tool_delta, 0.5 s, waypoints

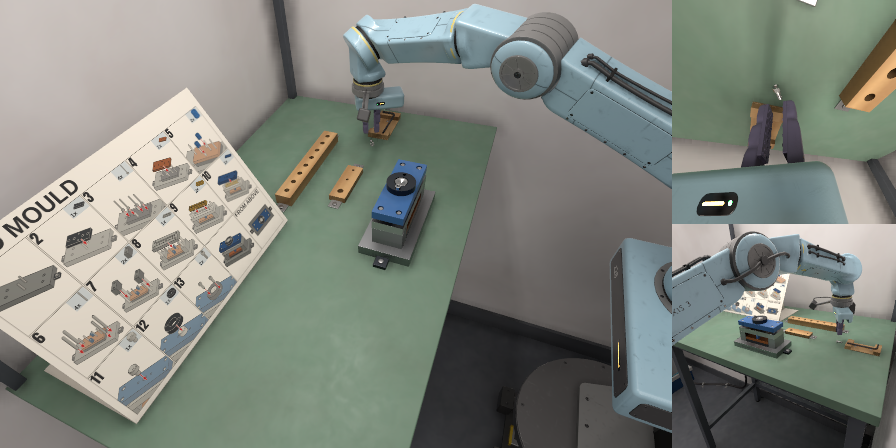R 42 519 820, 0 100 0, -100 0 -7, 13. Camera 570, -5 71 70, 100 6 0

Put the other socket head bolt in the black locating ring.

R508495537500500497500
